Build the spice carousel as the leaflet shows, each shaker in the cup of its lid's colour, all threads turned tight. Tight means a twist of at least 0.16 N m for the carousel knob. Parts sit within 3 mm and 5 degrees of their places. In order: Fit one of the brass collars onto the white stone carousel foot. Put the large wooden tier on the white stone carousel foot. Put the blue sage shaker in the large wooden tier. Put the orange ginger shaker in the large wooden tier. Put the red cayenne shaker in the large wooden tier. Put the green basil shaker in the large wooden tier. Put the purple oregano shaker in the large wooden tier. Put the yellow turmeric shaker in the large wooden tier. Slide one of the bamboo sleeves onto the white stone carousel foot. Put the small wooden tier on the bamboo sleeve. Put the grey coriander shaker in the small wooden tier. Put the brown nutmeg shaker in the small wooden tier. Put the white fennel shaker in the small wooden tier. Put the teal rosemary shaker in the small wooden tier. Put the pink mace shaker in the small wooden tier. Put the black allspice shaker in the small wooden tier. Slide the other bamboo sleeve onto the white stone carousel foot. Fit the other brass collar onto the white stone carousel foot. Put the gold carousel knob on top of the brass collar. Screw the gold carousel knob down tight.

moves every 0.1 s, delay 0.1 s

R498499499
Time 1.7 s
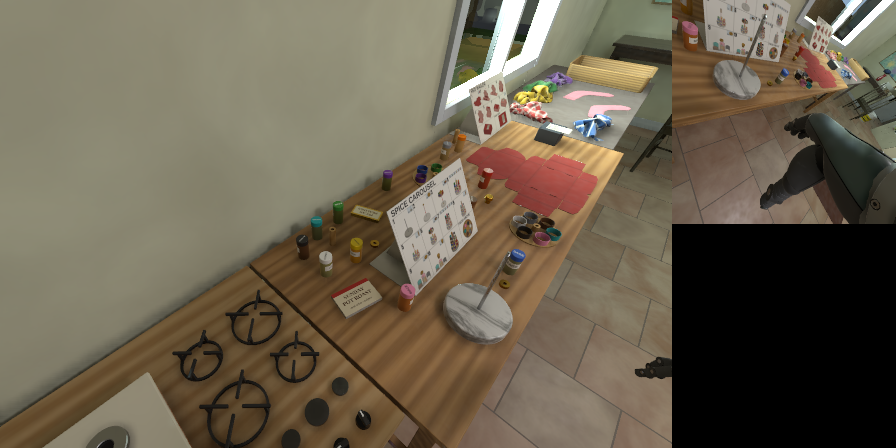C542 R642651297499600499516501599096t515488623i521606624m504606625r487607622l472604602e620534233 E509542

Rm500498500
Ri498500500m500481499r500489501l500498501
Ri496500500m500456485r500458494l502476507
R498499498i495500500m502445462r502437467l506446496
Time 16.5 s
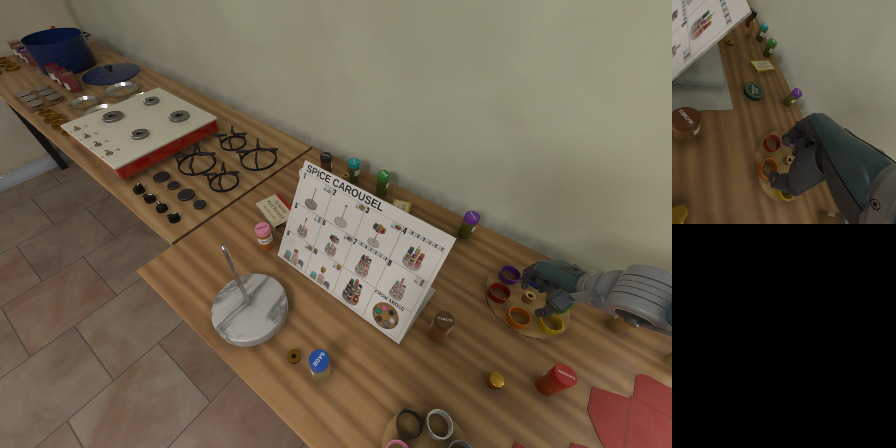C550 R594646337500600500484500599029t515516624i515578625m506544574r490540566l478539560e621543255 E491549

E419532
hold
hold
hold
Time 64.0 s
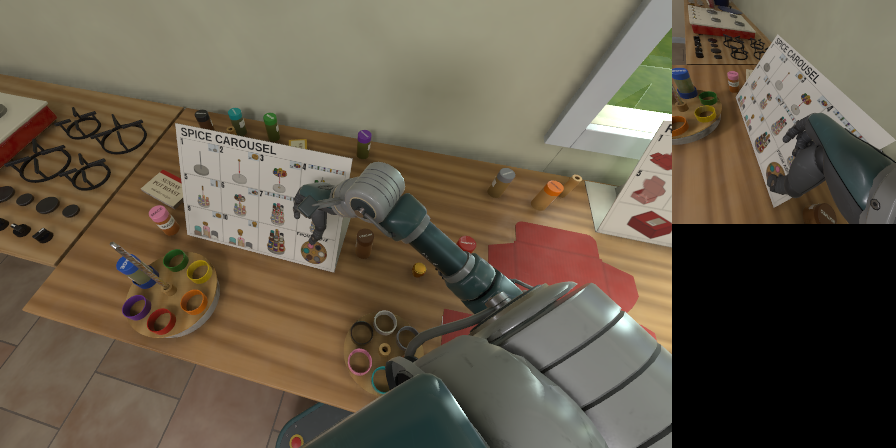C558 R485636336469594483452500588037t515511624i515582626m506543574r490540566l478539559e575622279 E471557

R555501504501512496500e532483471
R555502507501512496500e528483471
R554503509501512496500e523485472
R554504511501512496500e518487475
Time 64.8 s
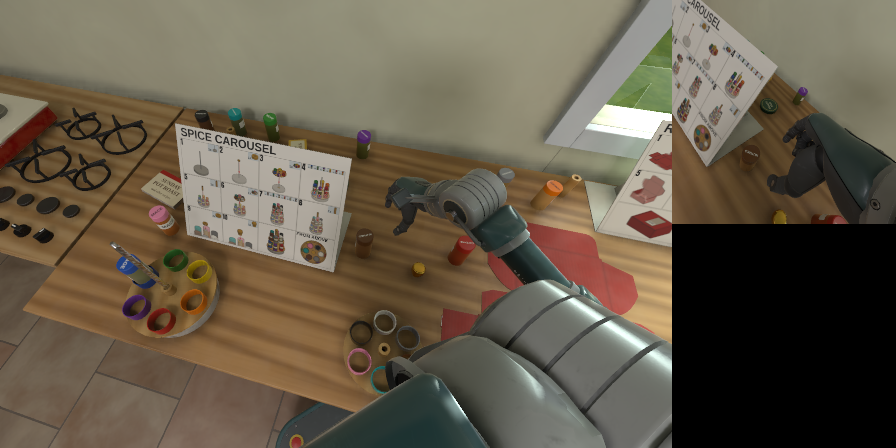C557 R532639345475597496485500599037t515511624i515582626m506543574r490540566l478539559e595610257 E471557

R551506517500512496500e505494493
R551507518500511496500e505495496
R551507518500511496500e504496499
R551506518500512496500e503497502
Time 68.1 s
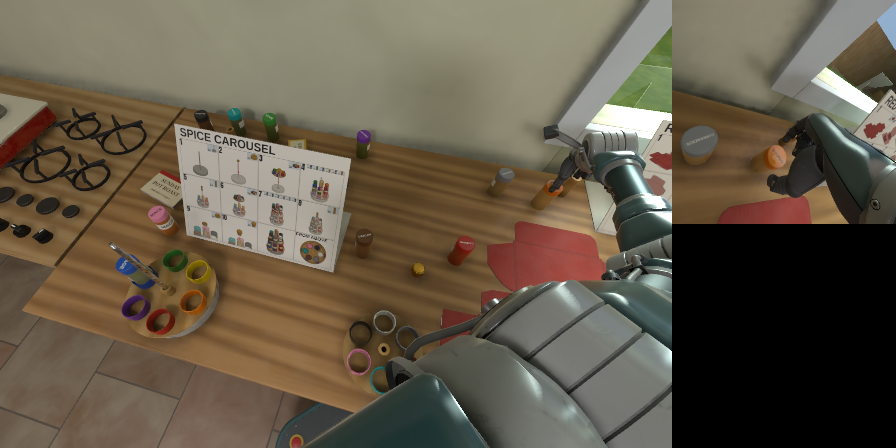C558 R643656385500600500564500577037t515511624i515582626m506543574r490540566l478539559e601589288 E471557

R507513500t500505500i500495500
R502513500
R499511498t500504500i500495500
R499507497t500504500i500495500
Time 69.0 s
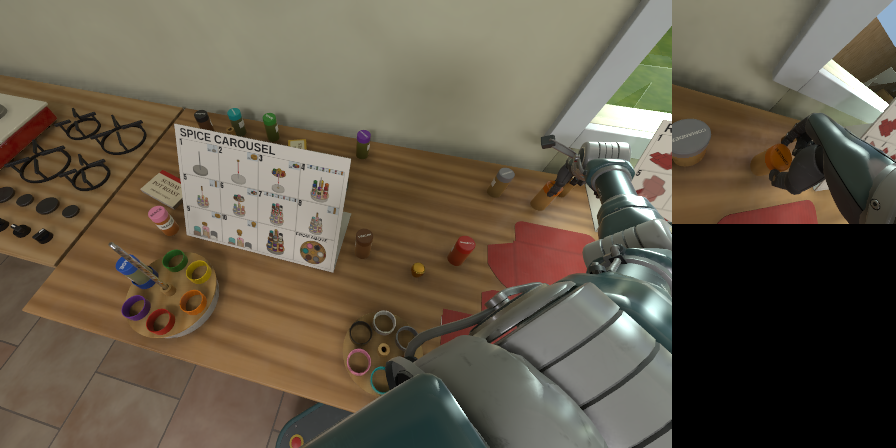C558 R646664386500600500564500577025t515519624i515573626m506543574r490540566l478539559e597591294 E471557

Rt501516497i502482496m500500497r500500497
Rt501519496i502481496m500500497r500500497l501500497
Rt502520495i503481495m500500497r500500497l500500498
Rm500500497r500500497l500500498
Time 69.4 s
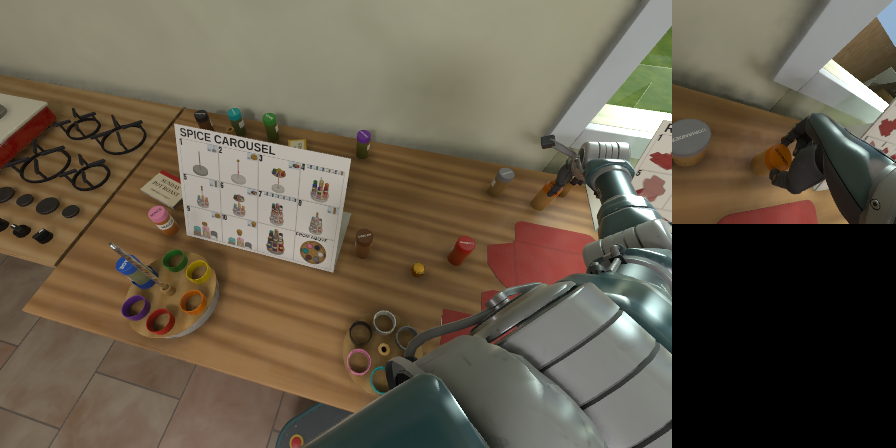C558 R646664386500600500564500577022t515520624i515571625m507544571r490540563l479539557e597591294 E471557

Rm500500497r500500497l501500498
Rm500500497r500500497l501501498
R498497497
Rm500500497r500501497l500500498
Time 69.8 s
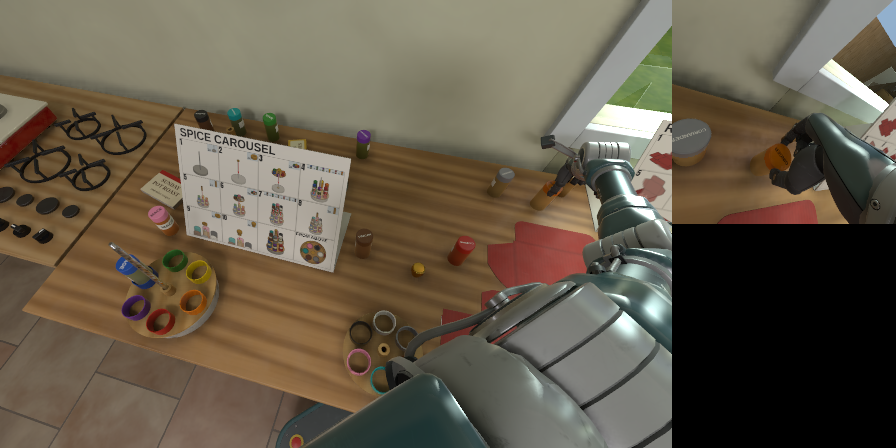C558 R646664386500600500564500577022t515520624i516571625m507544567r490540559l479540554e597592294 E471557

hold
R499498498i501481495m500500497l500500498
hold
R498495498m500501498r499501499l500501499
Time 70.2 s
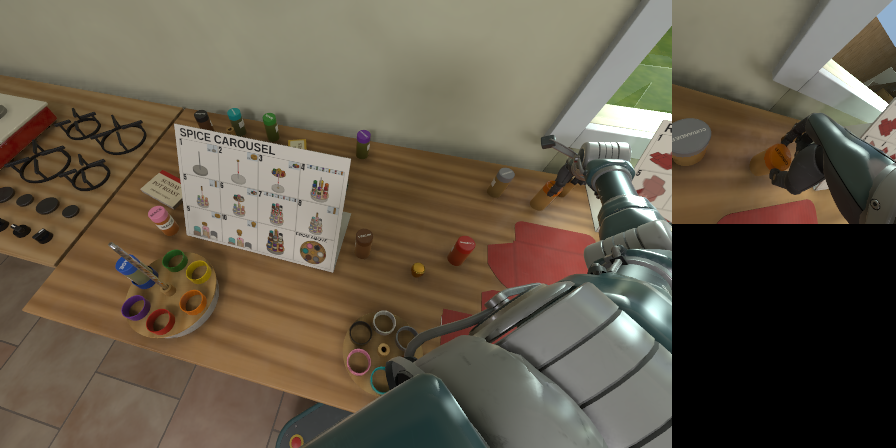C558 R646664386500600500564500577022t515520624i515571625m507544564r491541557l479540552e597591293 E471557

R498491498
R498489497t501516497i503484496r499502499l500501499
R499490497t500511498i502489498m500501500l500501499
R495487496500499500500t500510498i501490498
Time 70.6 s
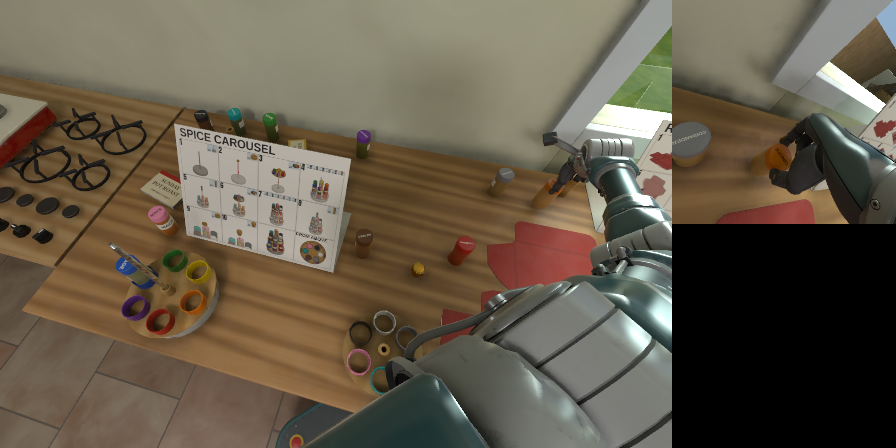C558 R645661385500600500564500577023t515520624i515571625m507545562r490542556l478541551e598590292 E471557

R487482494500497500500t500512498i501488498
R474480490500494500500t501514497i502486497e513497476
R460483484500491500500t501516497i503484496e513501468
R450487480500489500500t501518496i502482495e511504466
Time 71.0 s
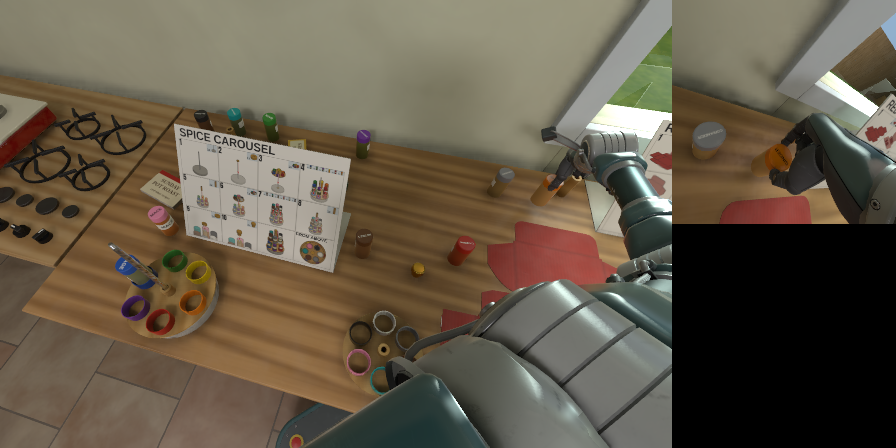C558 R638655383500600500559500581024t515520624i515571626m507545563r490543556l478542551e603588285 E471557

R446490479500488500500t501520496i502481495e507504469
R446492480500488501500e504505474
R446493481500487501500e502505477
R446493481500487501500
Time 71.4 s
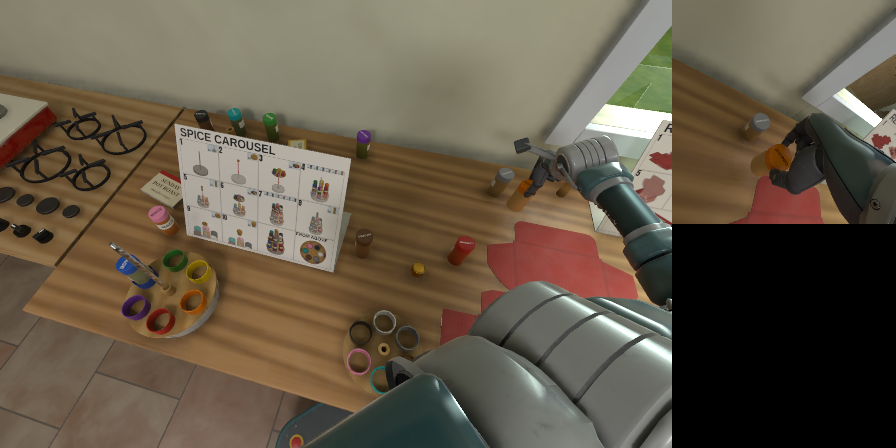C558 R616650375500600500544500590023t515520624i514571625m507545563r490543556l478542551e607590271 E471557

R445493481499487500500
R445492480499487500500
R446491481500487501500e500502488
R447490481500488501500e499503491
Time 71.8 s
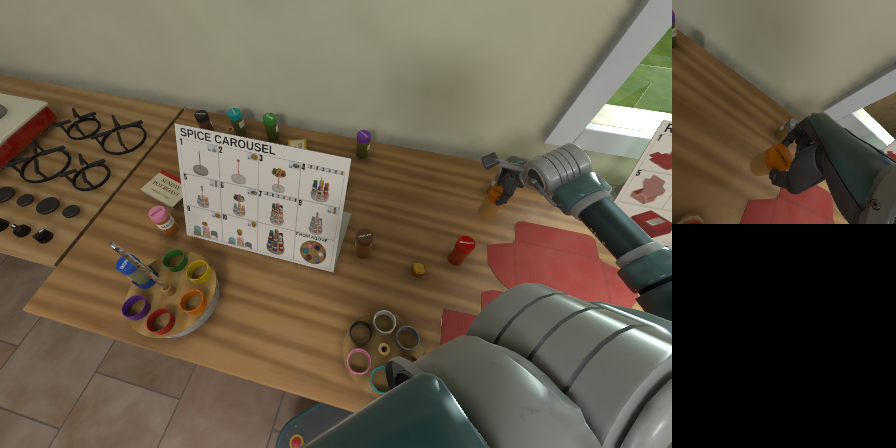C558 R594647367501600500527500596023t515520624i514571625m507545563r490543556l478542551e608591263 E471557

R446490481500488500500e500501495
R446490481500487500500e501499498
R446490481499487501500e501499501
R447490481499488501500
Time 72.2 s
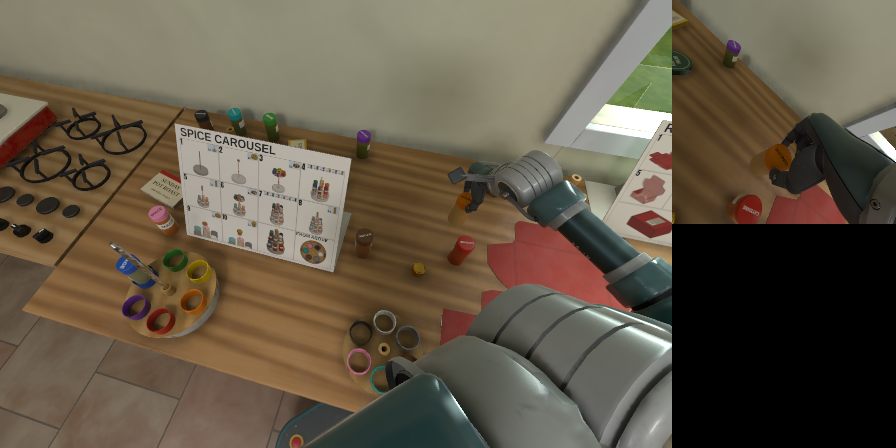C558 R572643359501600501509499600023t515520624i514571625m507545563r490543556l478542551e607592260 E471557

R447490481500488500500
R446491481500487500500
R446491481500487500500
R446492481500487500500e497500520
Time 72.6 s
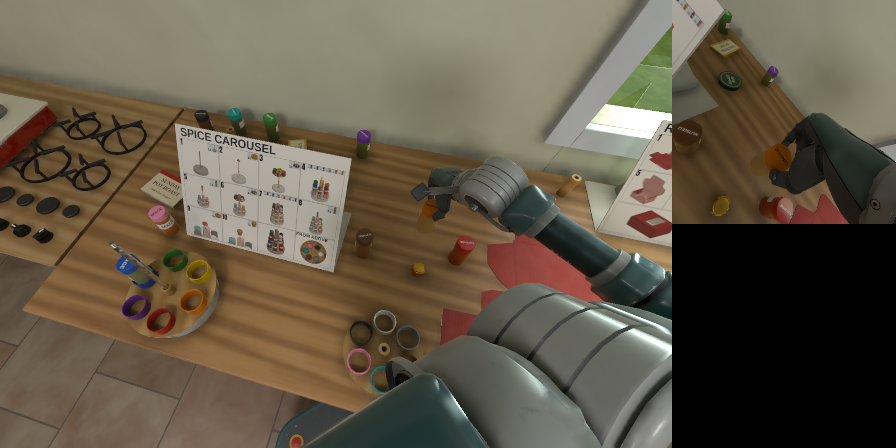C558 R549639351501600500490500600023t515520624i514571625m507545563r490543556l478542551e608591264 E471557

R446493481499488501500e495502524
R446494481499488501500e492503528
R446495481500487500500e489506530
R446496480500487500500e483513529
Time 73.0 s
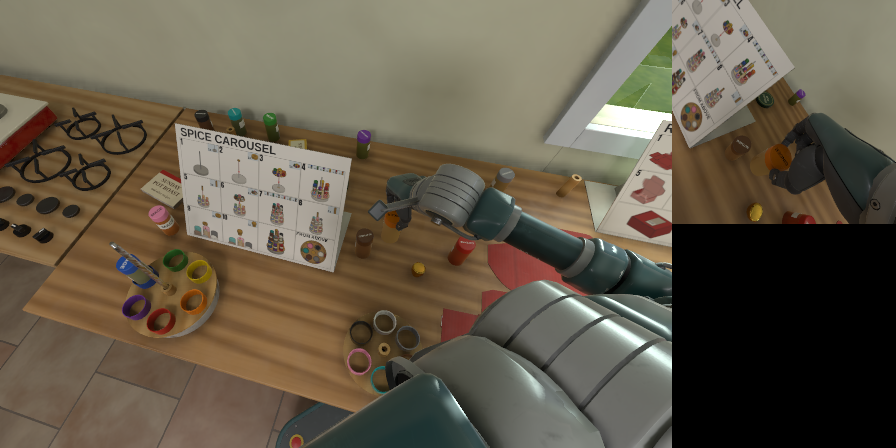C558 R527637343501600500473500596023t515520624i514571625m507545563r490543556l478542551e605592274 E471557

R446498481500488501500e476522526
R445499481500488501500e469529522
R445499480500488501500t500520495i503481495e463533519
R445500480499488500500e459533518
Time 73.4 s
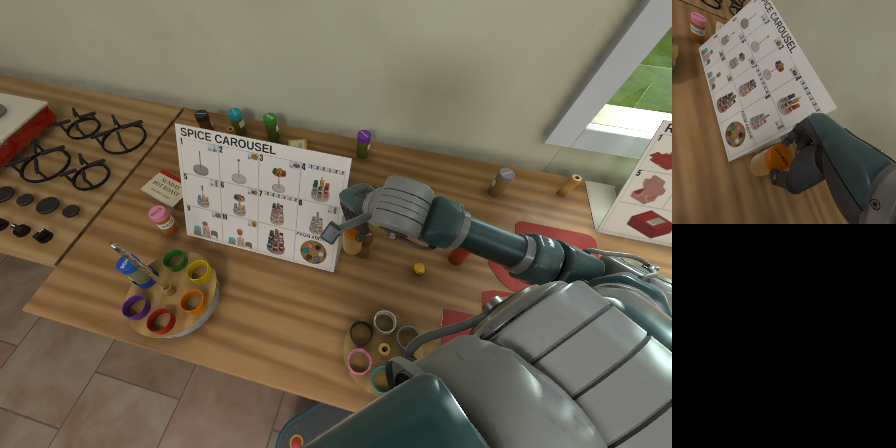C558 R504636335500600501456500590023t515520624i514571625m507545563r490543556l478542551e595601286 E471557

R446501481499487500500e457530515
R446501481500487500500e456526513
R446502480500488501500e455523511
R446502480500488501500e457514517
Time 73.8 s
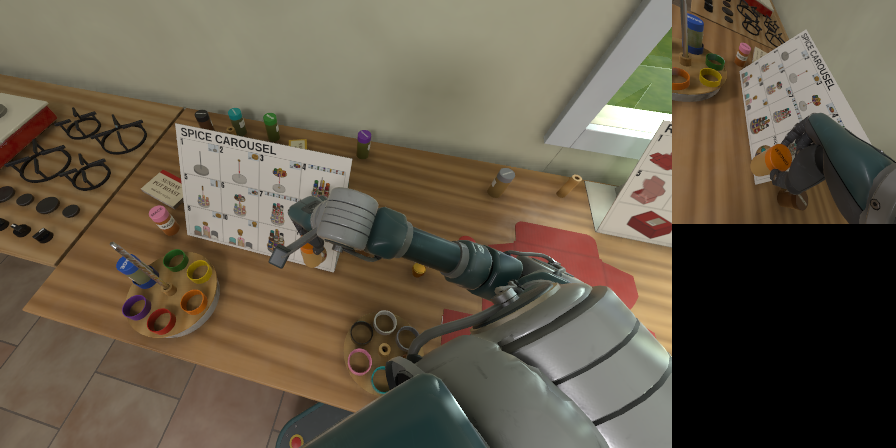C558 R482637327501600500440500580023t514520624i515571625m507545563r490543556l478542551e576615293 E471557

R446501481500488500500e460505524
R447500482500488500500e460498528
R446500481500488501500e460494528
R446500481500488501500e458492526
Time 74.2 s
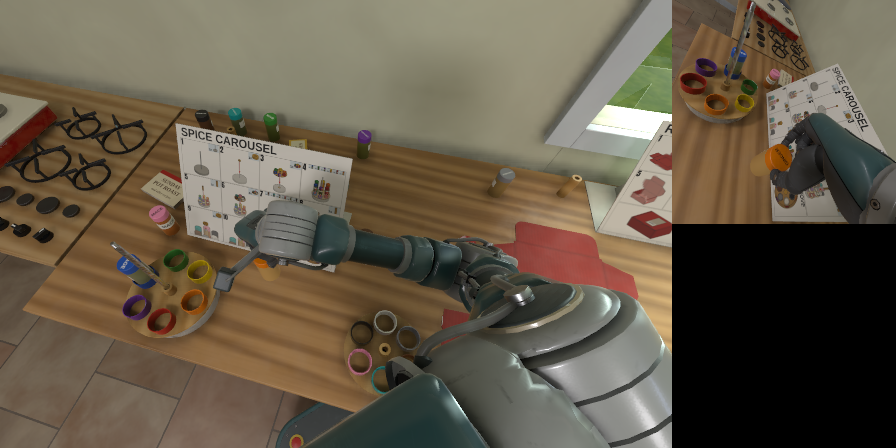C558 R459638319501600500427500568023t514520624i515571625m507545563r490543556l478542551e557618302 E471557

R446499481500488501500e457489525
R446499481499487501500e455490519
R446499481499487501500e454487517
R451501482500489500500e458489512
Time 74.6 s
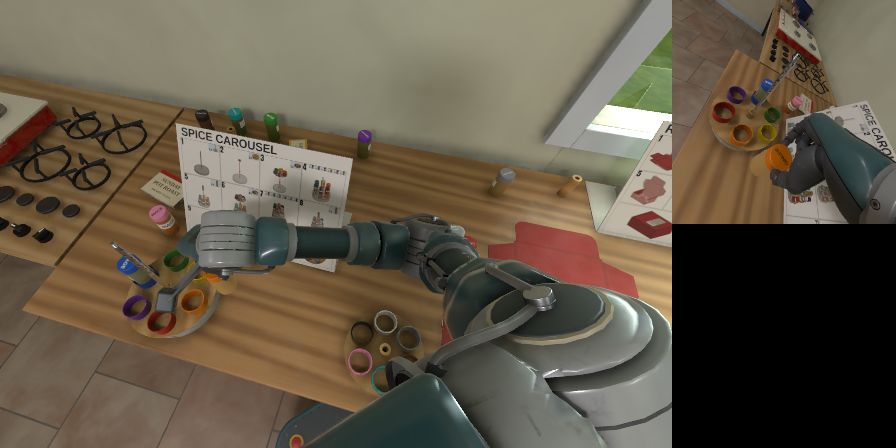C558 R436638312500600500415500553023t514520624i515571625m507545563r490543556l478542551e538614312 E471557

R459504485500491500500e466487510
R471507489500493501500e478489508
R485507494e490494504
R495506497500499501500
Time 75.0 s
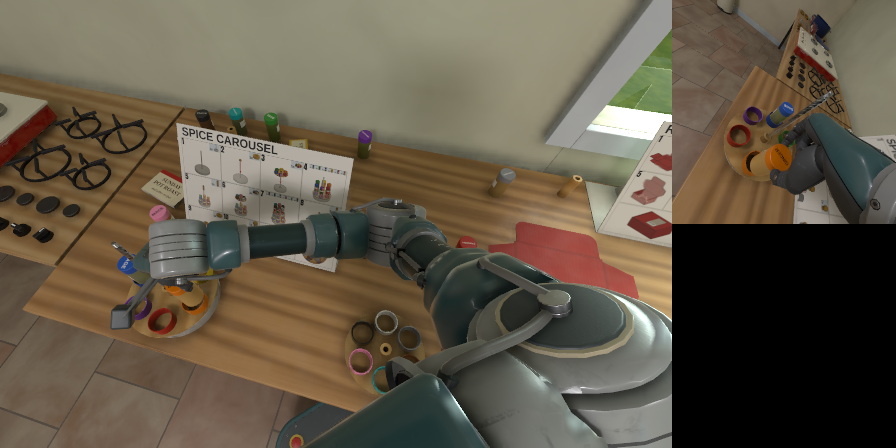C558 R421640306500600500409500542023t514520624i515571625m507545563r490543556l478542551e523609316 E471557

hold
R499500498
hold
hold
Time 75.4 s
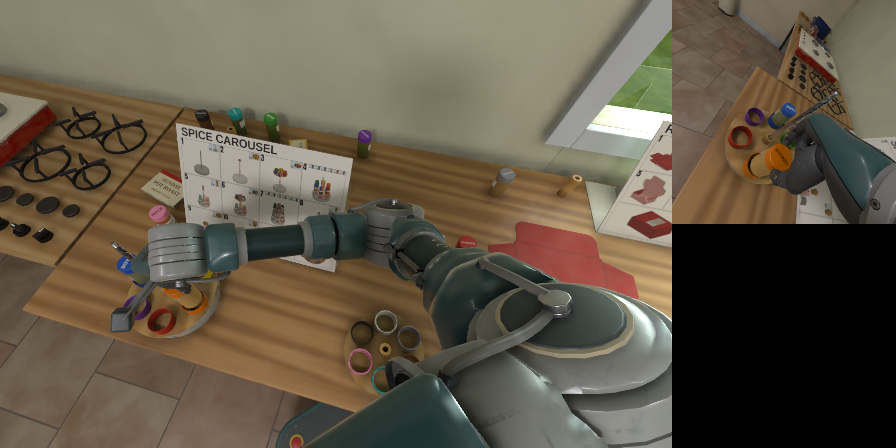C558 R420641306500600500409500542023t514520624i515571625m507545563r490543556l478542551e522609316 E471557

hold
R500500499t503520495
R501501500
hold
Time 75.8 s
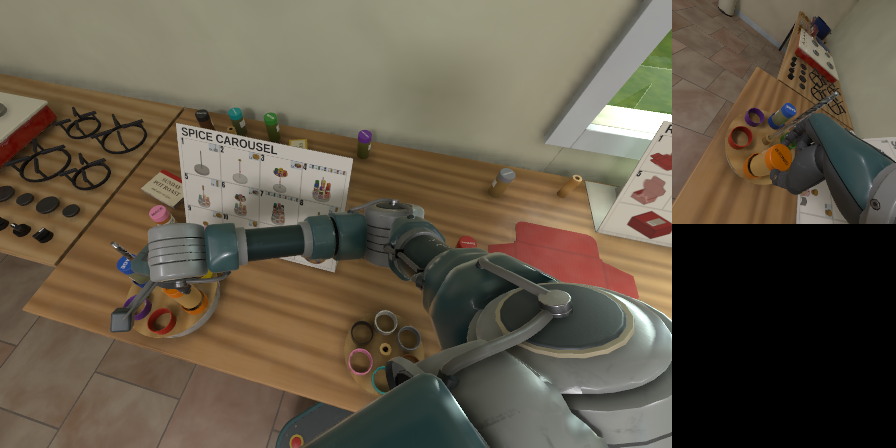C558 R421641306500600500409500542023t514520624i515571625m507545563r490543556l478542551e522609316 E471557

hold
hold
R499503499t501519496
R498506499
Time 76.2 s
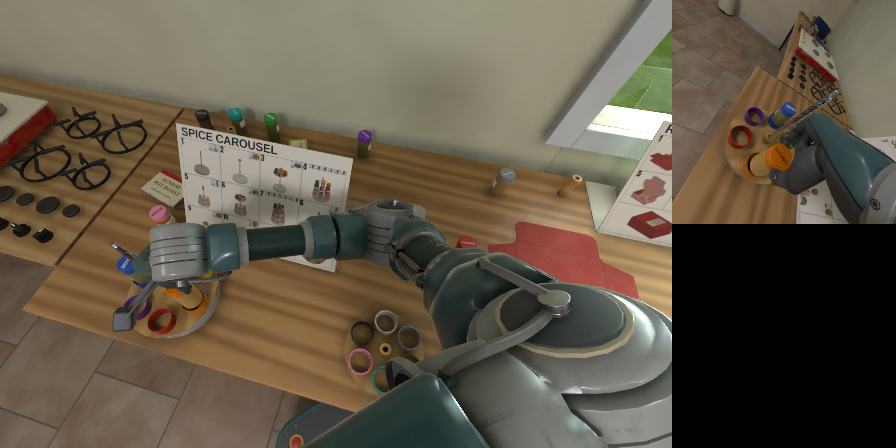C558 R421642306500600500409500542023t515520624i515571625m507545563r490543556l478542551e523609316 E471557

R498508499
R498509499
R500511499
R501512498
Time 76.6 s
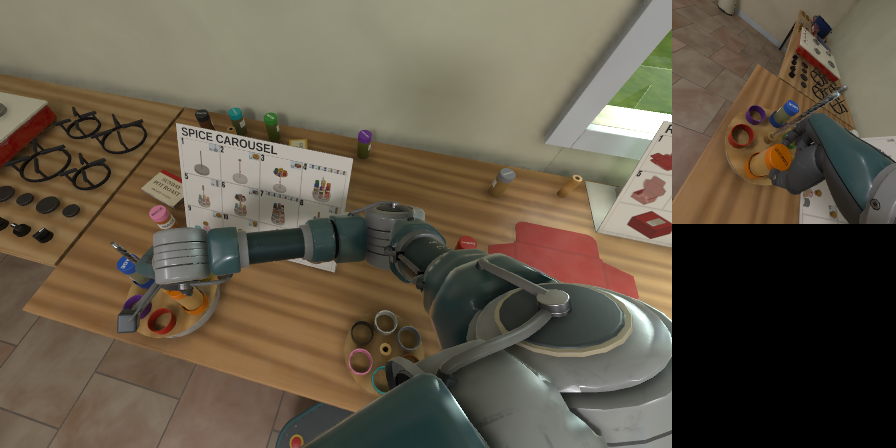C558 R420646307500600500409500542023t515520624i515571625m507545563r490543556l478542551e523610316 E471557

R501511498
R500508498
R500505499
hold
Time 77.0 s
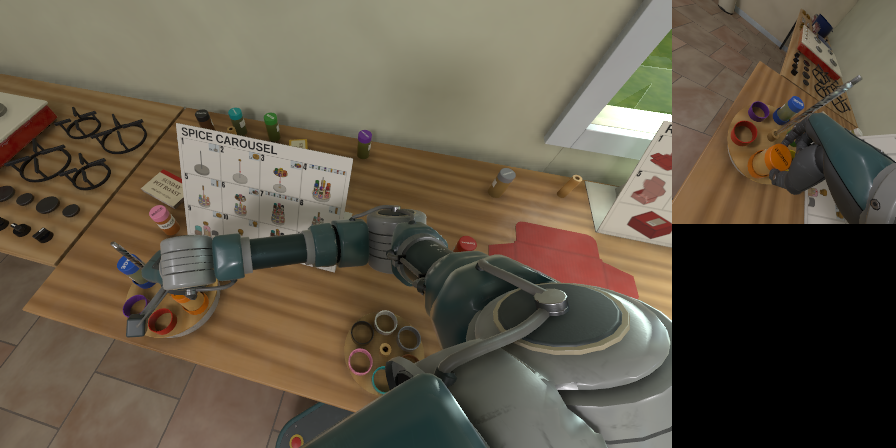C558 R420650306500600500409500542023t515520624i515571625m507545563r490543556l478542551e524611315 E471557

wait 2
Rt500510498i501490498
R500499499500501500500t501500500i500499500
Rt500499500i500501500
Rt500499500i500502500
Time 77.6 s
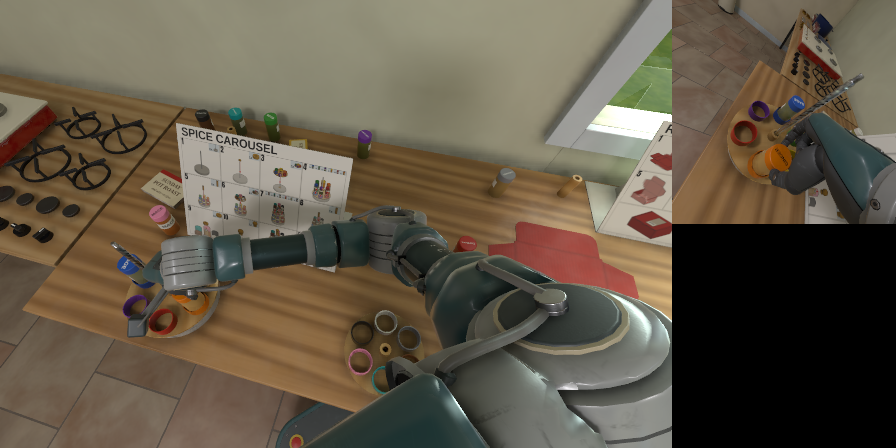C558 R421650307500600500409500542025t515519624i515572625m507545563r490543556l478542551e524611314 E471557

R499499498t499499500i500502500
R499498498t500498500i500502500
R499493498t500493500i500507500m500499504r500499504l500499503
R500487499t500494500m500498507
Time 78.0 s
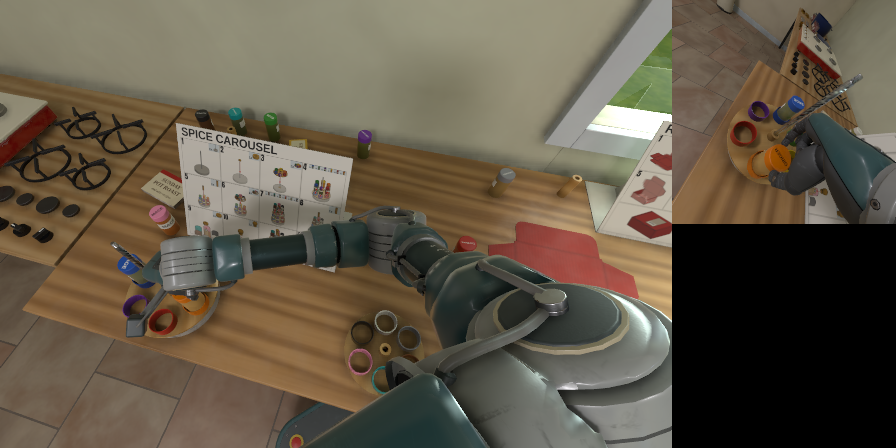C558 R420650306500600500410500543028t515517624i515574626m507545563r490543556l478542551e524611314 E471557

R500487499t500497500m500498507r500498507l501498506
R501489499m500499507l501499503e499499501
R507488500t500499500i500502500m500500505r500501503
R517486502499501500500t500499500r500500502l500500502
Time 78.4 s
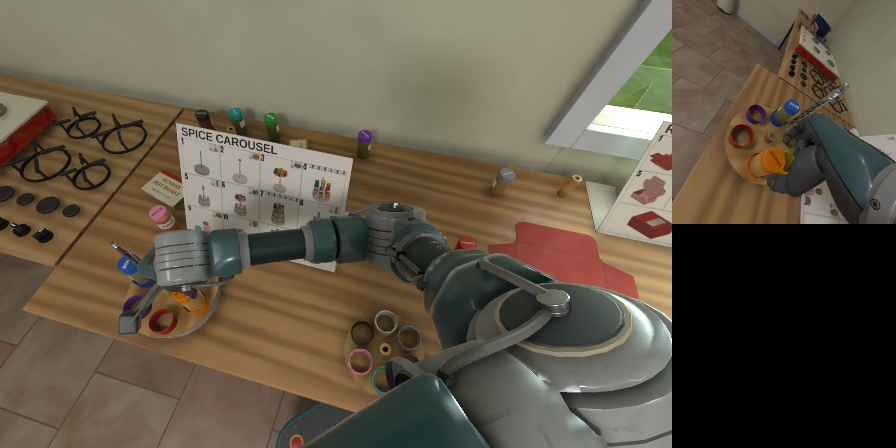C558 R421645307500600500410500543035t515512624i514581625m507543571r490541563l478540556e523610316 E471557

R532490505499503500500r500500502
R544497508499505501500r500499503
R551502509498505501500r500499501l500500502e553499499
R552505510498505501500r500499501
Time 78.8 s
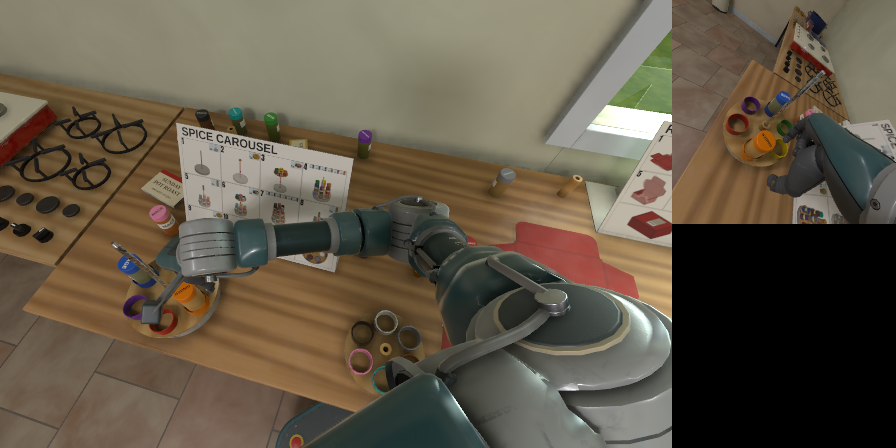C558 R433641309499600499411500546036t515511624i514582625m507543574r490541565l478540558e535609318 E471557

R552506510498505500500l501500501
R552506510498505500500
R553506510498505501500
R553506510499505501500
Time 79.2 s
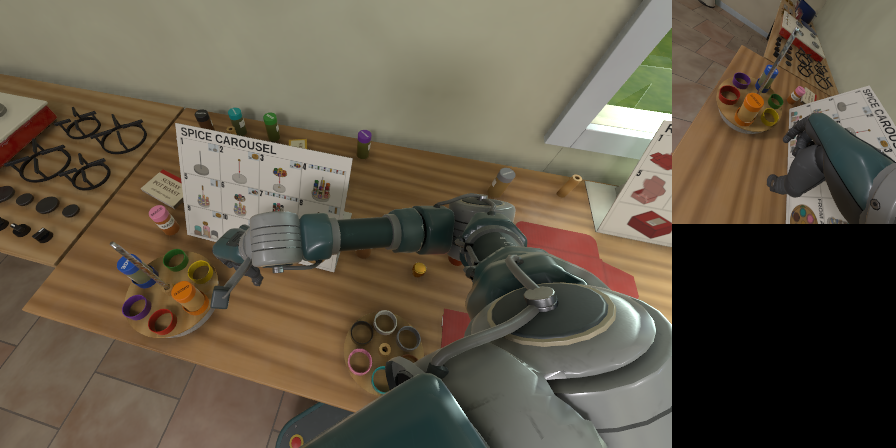C558 R455643314497600496415500553037t515511624i514582625m507543574r490540566l479540559e559605316 E471557

R553505511499505501500
R553505511498504501500
R553504511498504501500
R553504510499505500500
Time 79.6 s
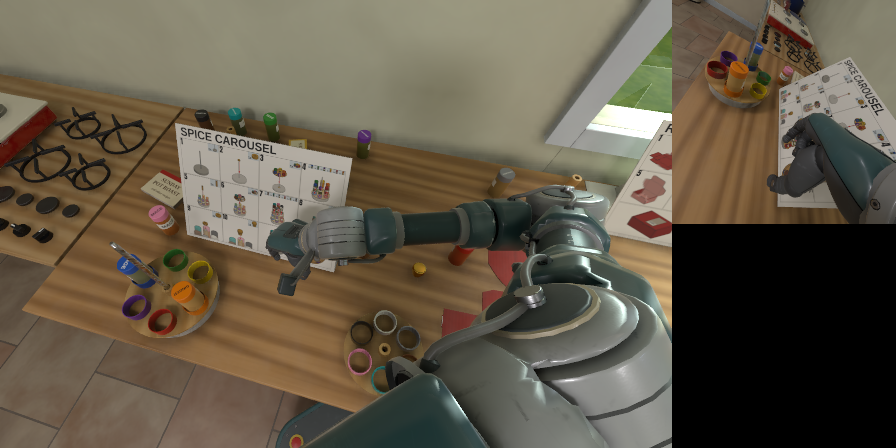C558 R477646319495600494419499559037t515511624i514582625m507543574r490540566l479540559e583592311 E471557

R552504510499505501500
R552505510498505501500
R553505511498505501500
R553504511499505501500
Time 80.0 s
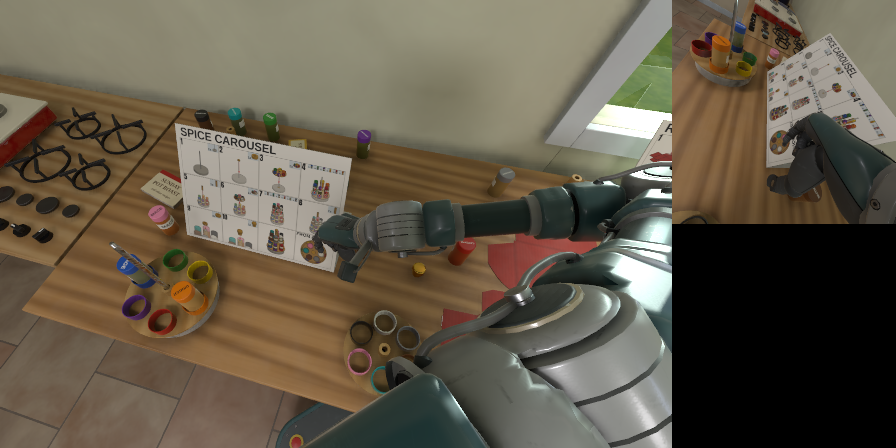C558 R500648324493599492424500565037t515511624i514582625m507543574r490540566l479540559e600572304 E471557

R553504510499505501500
R551504510498504501500
R545504509498504501500
R538503507499504501500
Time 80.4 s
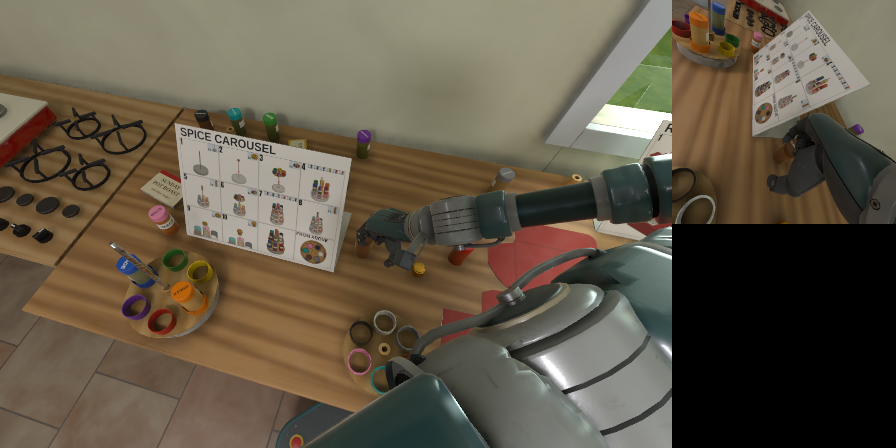C558 R522650329490599490428500570037t515511624i514582625m507543574r490540566l479540559e606551298 E471557

R535503506499503501500
R541503508499504501500
R549503509499505501500
R553502510499505501500
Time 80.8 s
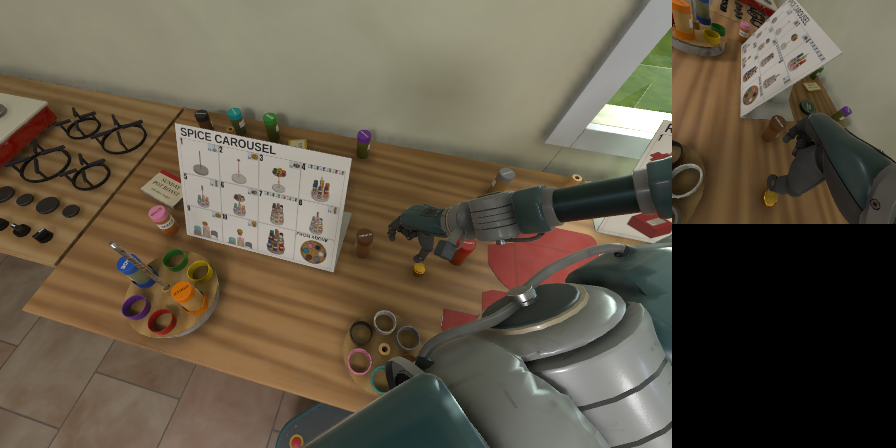C558 R539651333488599489432500574037t515511624i514582625m507543574r490540566l479540559e609542293 E471557

R554502510499505501500e500484494
R553501510499505501500e495483504
R551500511499505501500e493485509
R543503509499504501500e494493510
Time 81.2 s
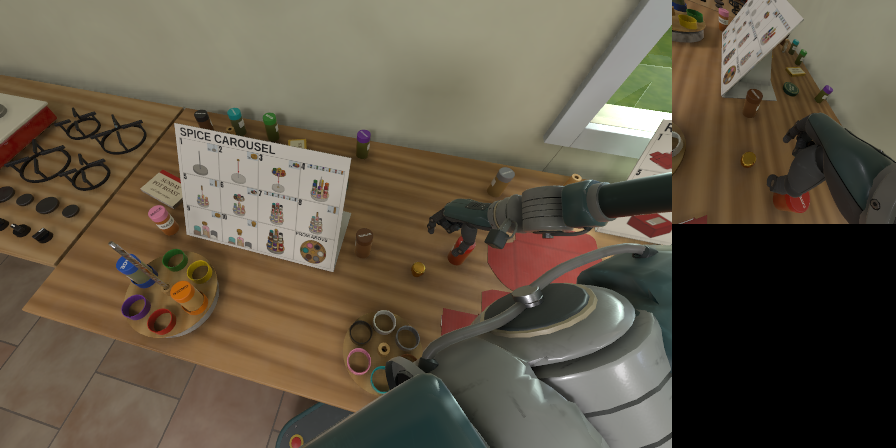C558 R561652338485598488438500579037t515511624i514582625m507543574r490540566l479540559e609535290 E471557

R534506507499503501500
R520508503
R509509501500501500500
R502506499
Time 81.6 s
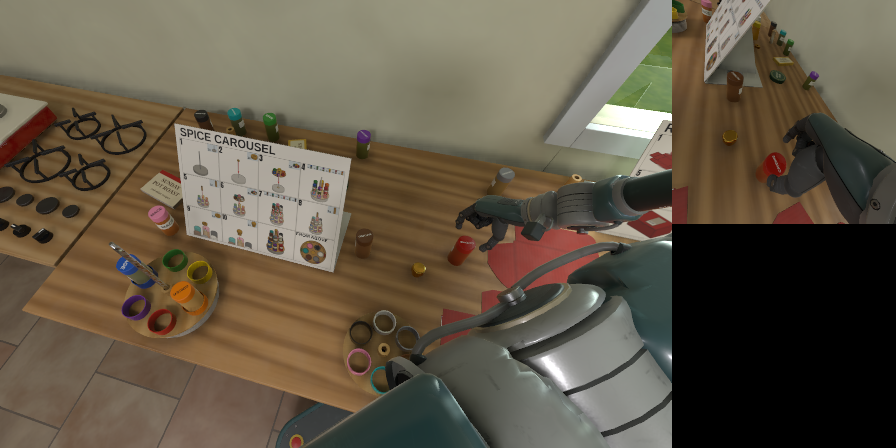C558 R576654341483598488442500581037t515511624i514582625m507543574r490540566l479540559e607535292 E471557

hold
hold
hold
hold
R499506501
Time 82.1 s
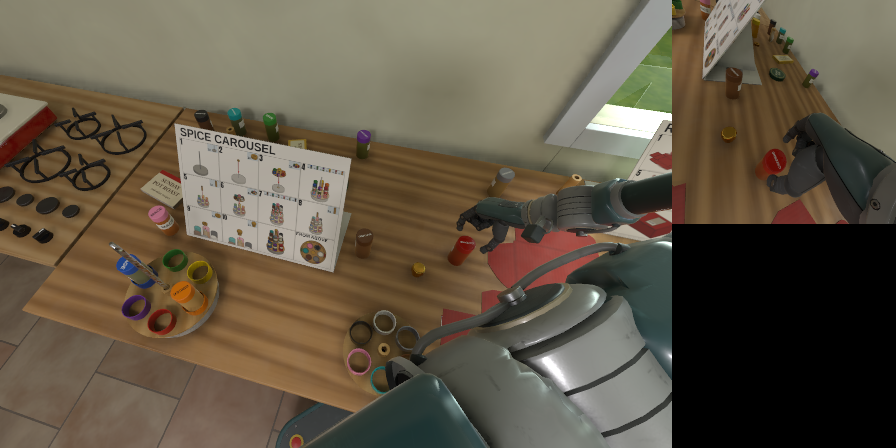C558 R577656341483598488442500582037t515511624i514582625m507543574r490540566l479540559e607536293 E471557

R499512502t500503500i500497500
R499514501t500505500i500495500
R499513500
R499511499t500504500i501495500
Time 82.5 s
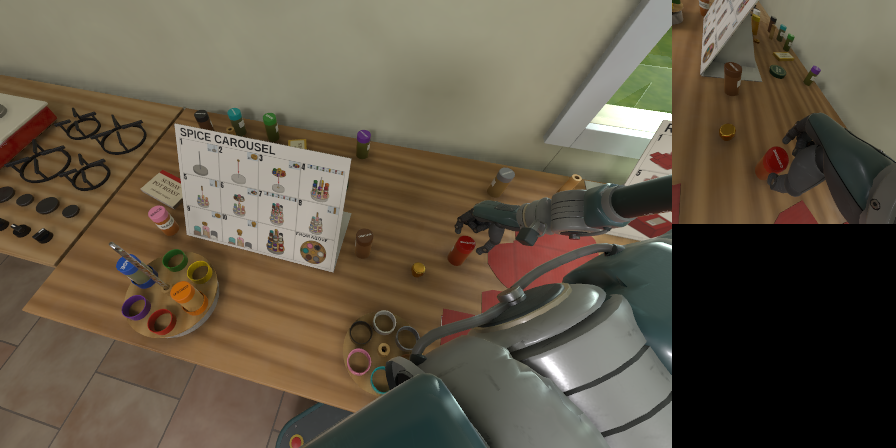C558 R577661342483598488442500582032t515514624i514579626m507543574r490540566l479540559e608540294 E471557

R499508499t500504500i501494500
hold
Rt500504500i500495500
Rt500499500i500499500
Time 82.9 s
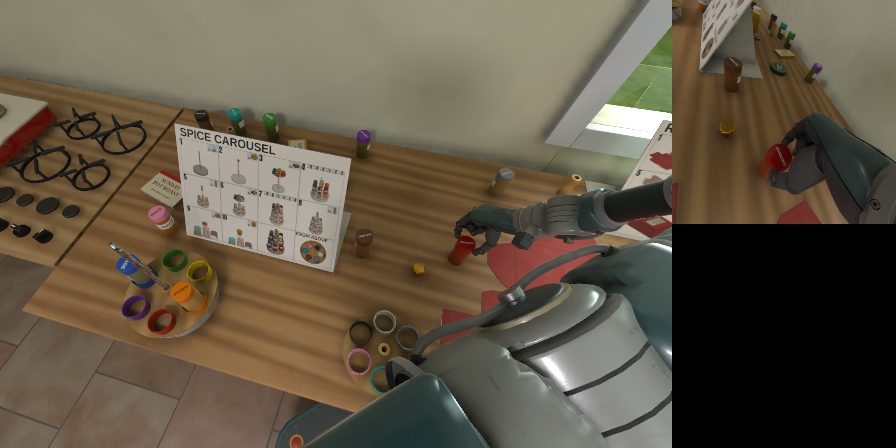C558 R577664342483598488442500582025t515518625i515573626m507543574r490540566l479540559e607543295 E471557

Rt500506499i500493499r500500499
Rt501514498i501486497m500500497r500500497l500500497
Rt501519496i502481495
Rm500500497r500500497
Rt502520496i503480495m500500497r500500497l501501498
Rm500500497l501501498
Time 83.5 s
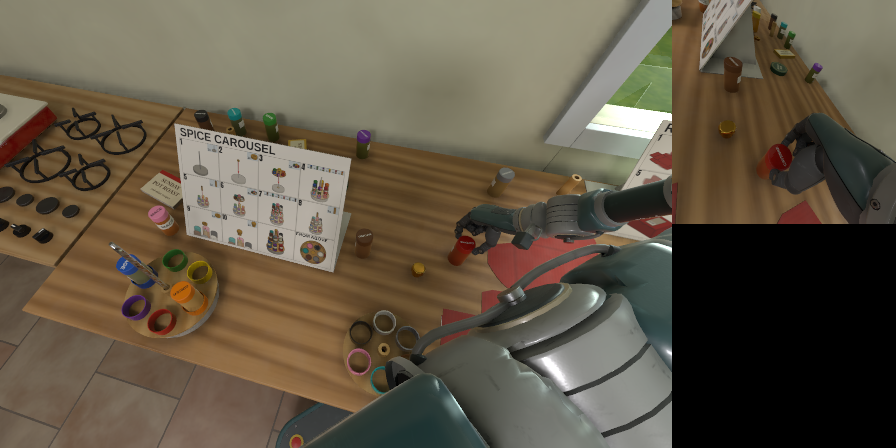C558 R577664342483598488442500582022t515520624i515571625m507543570r490540563l479540556e607543295 E471557

R499495498m500500497r500500497l501501498
R499491498i502481495m500500497r500501497l500500498
R499490499
R499491499m500500497r500501497l500500498
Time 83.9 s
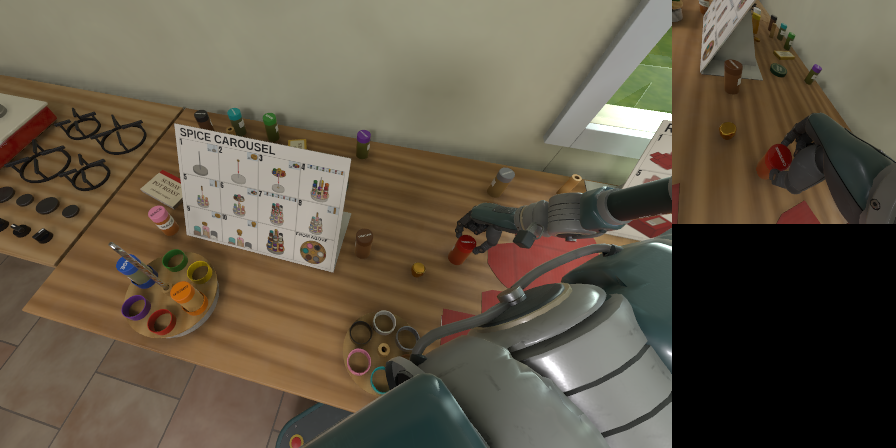C558 R577661342483598488442500582022t515520624i515571625m507543566r490540559l479541554e607542294 E471557

R494485498
R487479497
R473479496500499500500m500501498r500501499l500501499
R459483493500498500500
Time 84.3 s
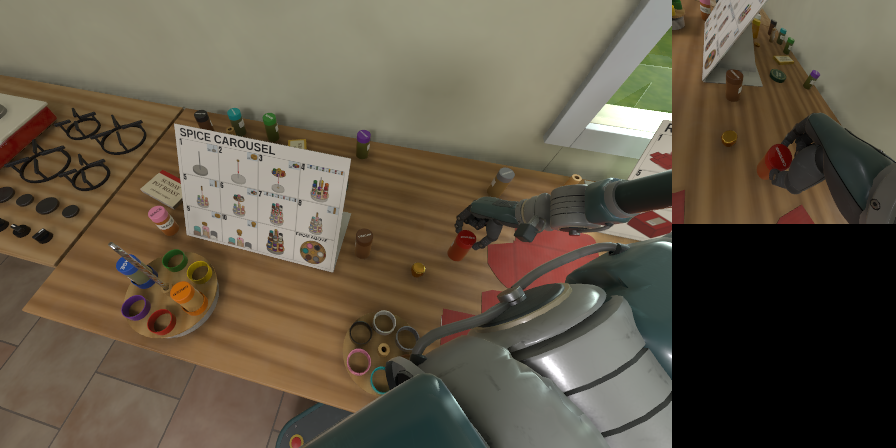C558 R573655341483598488442500582022t515520624i515571625m507543564r490541557l479541552e607536293 E471557

R450485493500498500500
R448484493500498500500m500501500r499502499
R449483492500498500500
R449482491501498501500
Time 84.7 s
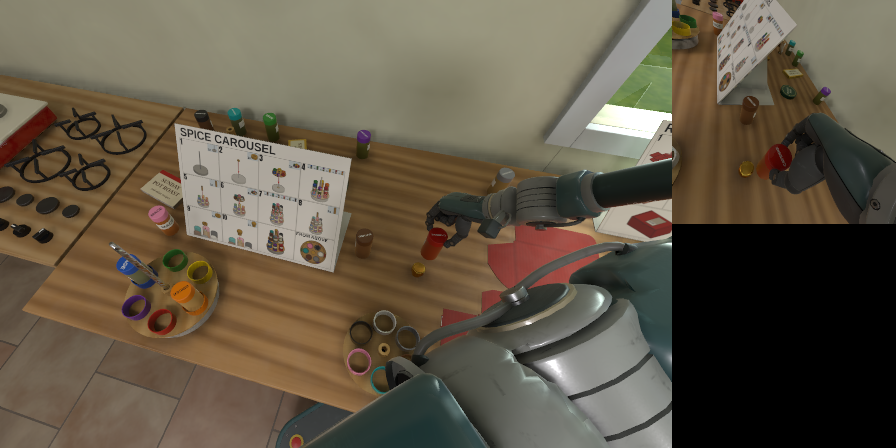C558 R553649339484598487440501580023t515520624i515571625m507545563r490543556l478542551e608534292 E471557

R449482492501498501500
R449482492500498500500
R448483492500498500500
R447485493500498501500
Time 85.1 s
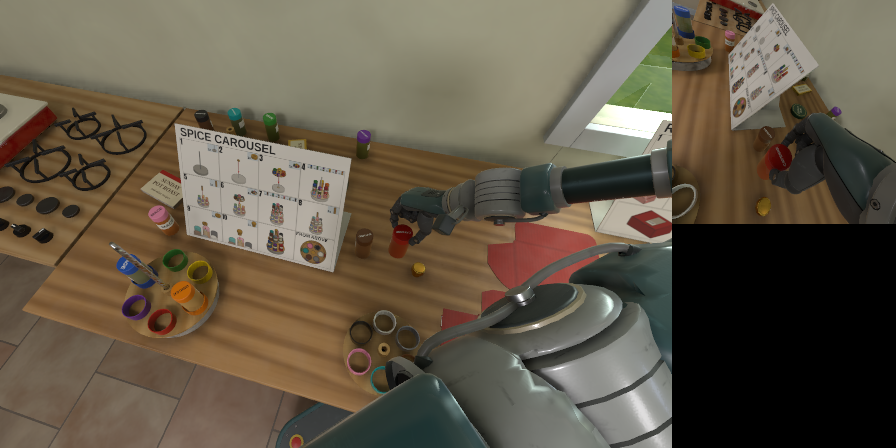C558 R532641336484598487437500578023t515520624i515571625m507545563r489543556l478542551e608538293 E471557

R447487495500498501500
R447489496500497500500
R446491496
R446493497500498500500
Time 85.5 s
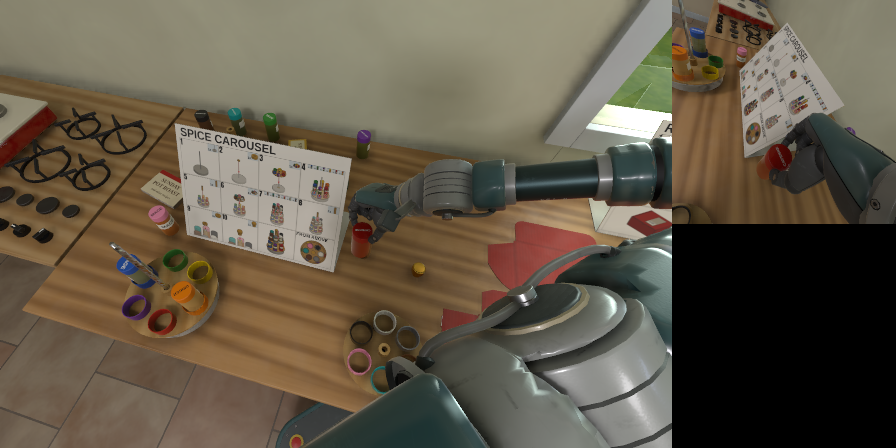C558 R509636334484598486434500575023t515520624i515571625m507545563r489543556l478542551e606552299 E471557

R446493498500498500500
R446493498500498500500t501520495
R446494497501498500500
R448494498501498501500
